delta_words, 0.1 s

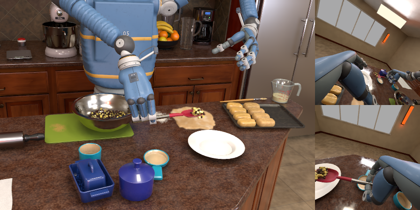R 11 586 1179, 27 96 7, 15 3 -99, 0, tips 29 55 176, 34 90 179, 11 70 104, -17 51 130. L 360 401 1560, -77 49 -41, -45 4 89, 154, tips 26 17 196, 37 -167 198, 7 -168 200, -22 -169 194. Camera 1643, 3 40 92, 100 -6 0

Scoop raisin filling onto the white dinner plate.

R right 2 tipaway 0t503515494i502486493m500500500r500500500 L right 0 tipaway 0t500500500
